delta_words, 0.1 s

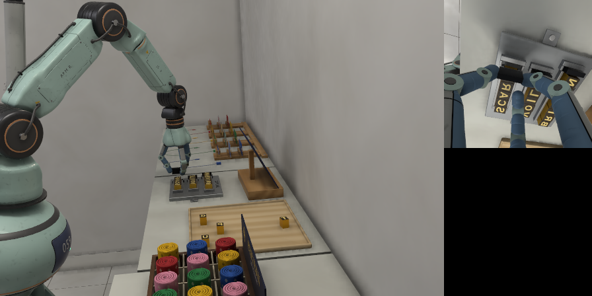R -171 464 1516, 2 100 4, 99 -1 -16, 30, tips 0 -35 146, 9 7 147, -20 12 147. Base. Camera 1326, -2 25 97, 100 6 0

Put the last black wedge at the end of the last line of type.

R down 7 near 1 tipaway 0 close 15t500510497i497488495m500500500 B500500500
